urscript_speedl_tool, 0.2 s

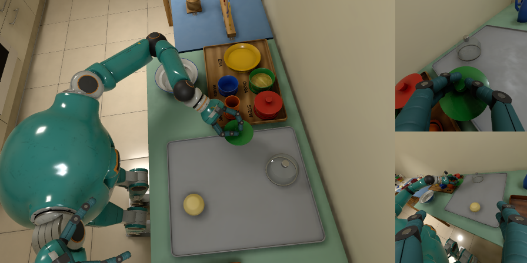R -278 636 81, 61 50 61, 54 30 -78, 126, tips 0 -75 146, 12 74 147, -12 74 147. L 57 850 441, 74 57 -36, -58 28 -76, 10, tips 0 14 144, 12 -7 143, -12 -18 147. Base. Camera 1761, -9 88 46, 100 10 0

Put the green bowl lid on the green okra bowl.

speedl(in_tool([0.000, 0.000, 0.000, 0.00, 0.00, 0.00]), a=5) # right
rq_move(0) # right
set_thumb([0.000, 0.000, 0.000]) # right
set_index([0.000, 0.000, 0.000]) # right
set_middle([0.000, 0.000, 0.000]) # right
speedl(in_tool([0.028, -0.225, -0.069, 0.38, -0.14, -0.29]), a=5) # left
rq_move(255) # left
set_thumb([0.000, 0.000, 0.000]) # left
set_index([0.000, 0.006, 0.001]) # left
set_middle([0.000, 0.009, -0.003]) # left
set_base([0.000, 0.000, 0.00])
